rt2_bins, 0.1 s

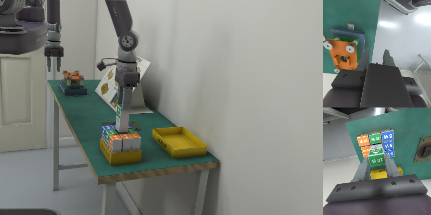R 469 -273 1001, -1 0 -100, -29 96 1, 41. L 125 431 948, 0 1 -100, -96 -27 -1, 37. Base. Camera 399 -1406 1367, 17 94 -31, 98 -15 10

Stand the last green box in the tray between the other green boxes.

0 128 128 117 128 128 128 151 128 128 128 128 128 128 155 128 128 128
